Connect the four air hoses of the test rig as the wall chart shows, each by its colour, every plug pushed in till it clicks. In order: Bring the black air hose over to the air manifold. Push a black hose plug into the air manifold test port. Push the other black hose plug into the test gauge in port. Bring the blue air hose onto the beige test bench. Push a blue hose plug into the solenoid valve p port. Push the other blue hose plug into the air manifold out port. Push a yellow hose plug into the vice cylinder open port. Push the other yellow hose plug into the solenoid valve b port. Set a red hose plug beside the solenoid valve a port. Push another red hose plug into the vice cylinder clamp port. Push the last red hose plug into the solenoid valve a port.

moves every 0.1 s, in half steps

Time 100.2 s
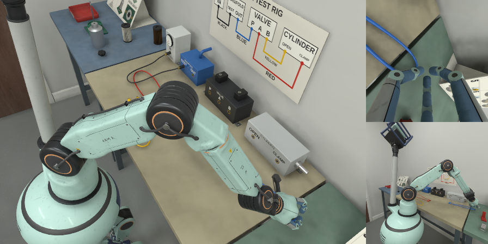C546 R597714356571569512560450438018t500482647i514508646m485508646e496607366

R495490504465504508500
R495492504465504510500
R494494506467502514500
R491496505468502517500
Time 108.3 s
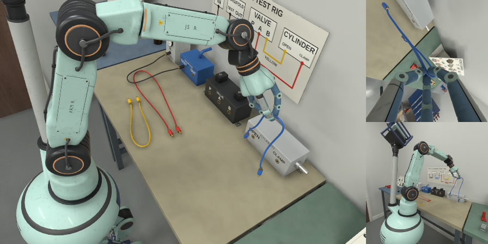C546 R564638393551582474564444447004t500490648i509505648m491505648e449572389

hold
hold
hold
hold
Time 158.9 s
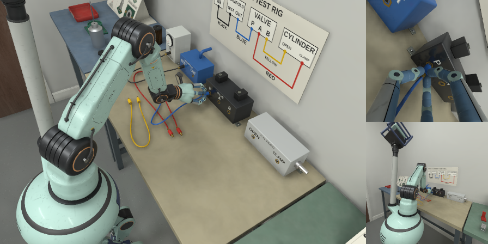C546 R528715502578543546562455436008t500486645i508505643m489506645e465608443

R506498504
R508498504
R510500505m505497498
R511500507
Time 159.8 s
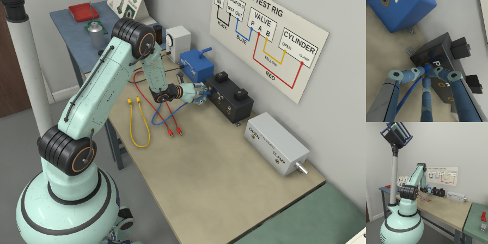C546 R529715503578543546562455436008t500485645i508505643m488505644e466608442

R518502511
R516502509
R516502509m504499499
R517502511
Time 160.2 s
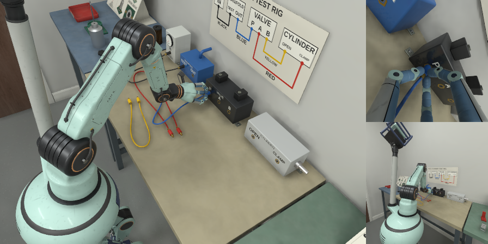C546 R530715503578543546562455436008t500485645i508505643m488506644e466609442

R514500510
R508500506
R503502501
R497502499
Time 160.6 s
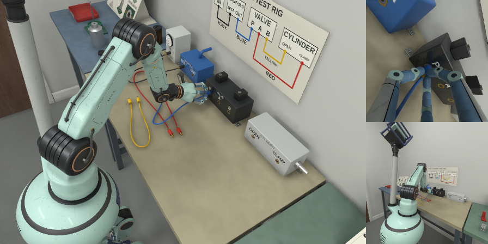C546 R530715503578543546562455436008t500486645i508505643m489506644e466608442

R495502498
hold
Rt500503499i499499500m503497498
Ri498499499m503496498
Rt500504499i497498499m504495498
Rt500503499i499499499m503496498
Rt500501499i501500500m501499499
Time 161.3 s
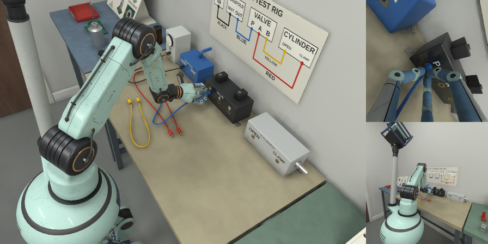C546 R529715503578542546562455436005t500487645i506504643m490507645e466609443

R497500499t500498500i502501501m499501500
Rt500496500i504503501m497502500
hold
Rt500498500i504502501
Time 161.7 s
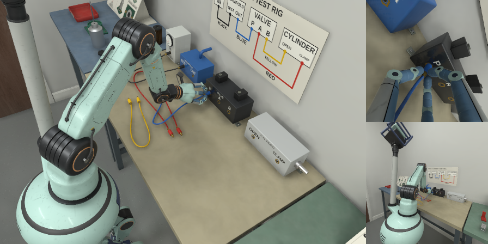C546 R529715503578542546562455436012t500483645i510506643m488508645e466608443

Rt500498501i505503502m497501501
Rt500498501i506503502m496501501
R500498500t500498501i505503502
R497496499m497501501
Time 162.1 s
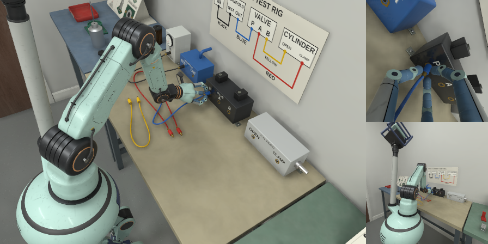C546 R529715503578542546562455436020t500481646i515509646m484509646e466608443

R494494496i502501501
R489484493
R484474491t500496500i504502500m497502500
R478464486i504502500
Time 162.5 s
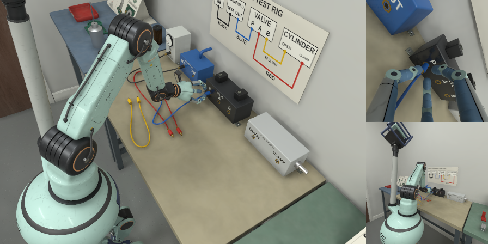C546 R526711501578542546562455436025t500479646i518510646m482511646e464605441

R472460486500498500500
R458460495499488503500
R448466508498476505500
R443472513496470506500
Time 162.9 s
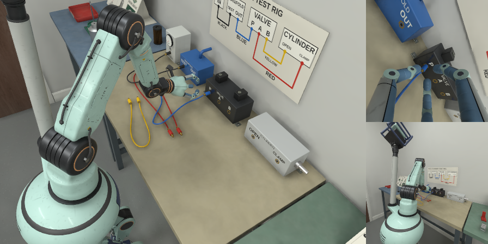C546 R516702501571545555571456445029t500477646i520512646m481512646e459596435

R444478515494466506500
R447484518494464506500
R450490520492464507500
R452496519491464505500
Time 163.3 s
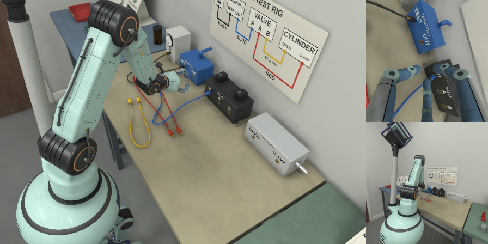C546 R503699506553551568584457467030t500477646i520512646m481512646e456589428

R452500521493464505500
R454504520493464505500
R457508521491462505500
R457514521491462505500
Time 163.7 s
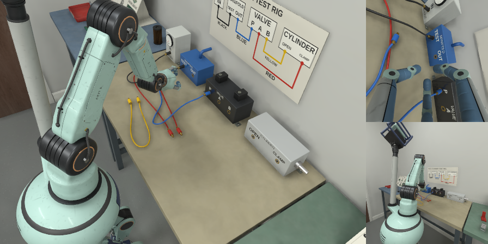C546 R492701510531557576591458494030t500477646i520512646m481512646e456588426

R457518521491464505500
R459524521491464503500
R459530521490464501500
R462534519492466501500
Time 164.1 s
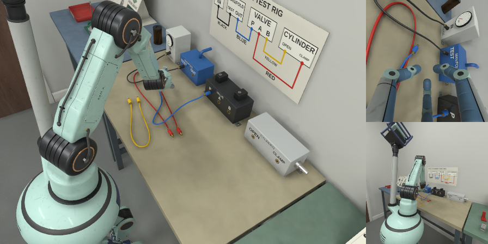C546 R482707515510563577589460521030t500477646i520512646m481512646e458590428

R465536516494470502500
R472532512494478502500
R480528509496484501500
R489516506498490501500
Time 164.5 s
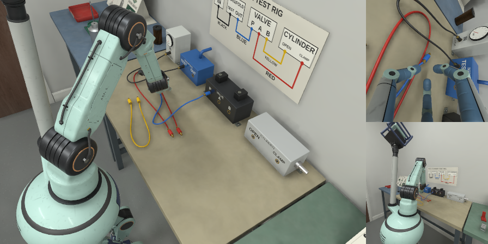C546 R477713517497565576585462536030t500477646i520512646m481512646e460595433

R496506501
hold
hold
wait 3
R501504521499498503500
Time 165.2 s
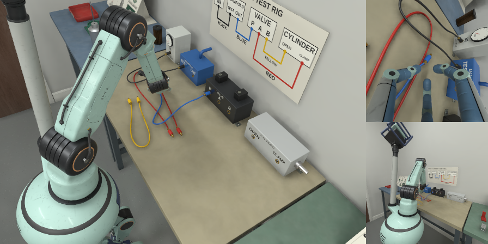C546 R476714517497565576585462536030t500477646i520512646m481512646e461595433

R502510542499496509500
R502516554500494517500
R502518554500494523500
R500524542498494520500
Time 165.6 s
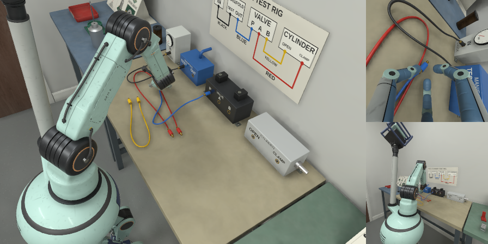C546 R476717528486565575588473540030t500477646i520512646m481512646e464603439

R497528528499496511500
R497524516
R499518504501500502500
R499516498
